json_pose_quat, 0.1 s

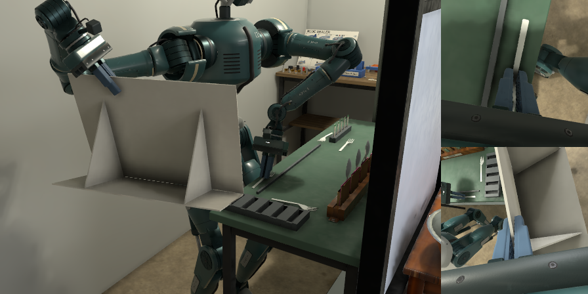R 259 -557 392, 37 46 -81, 48 -84 -26, 3. L 267 -42 19, 10 -35 -93, -97 -25 -1, 6. Base. Camera 1196 -1065 623, -70 62 -34, 67 74 -1
{"right": {"position": [0.259, -0.557, 0.392], "rotation": [0.193, -0.929, -0.206, -0.240], "gripper": 0.003}, "left": {"position": [0.267, -0.042, 0.019], "rotation": [0.112, 0.778, -0.600, 0.150], "gripper": 0.006}, "base": [0.000, 0.000, 0.000]}

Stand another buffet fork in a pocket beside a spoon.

{"right": {"position": [0.259, -0.557, 0.393], "rotation": [0.194, -0.928, -0.206, -0.243], "gripper": 0.000}, "left": {"position": [0.269, -0.042, 0.028], "rotation": [0.104, 0.775, -0.605, 0.150], "gripper": 0.000}}
